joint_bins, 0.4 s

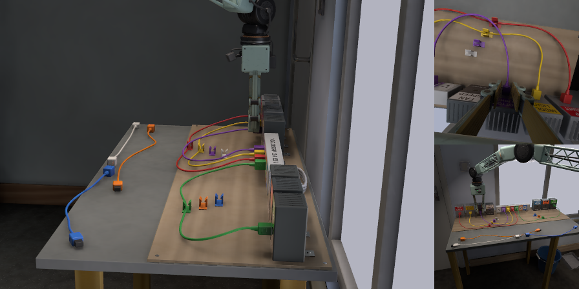R joints -42 76 38 -1 65 42, 848 728 877, 2 0 -100, -1 100 0, 31. Torso joints 222. Base. Camera 820 -1160 1330, -4 96 -27, 100 5 3

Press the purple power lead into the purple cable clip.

126 104 172 127 108 157 18 128 128 128 128
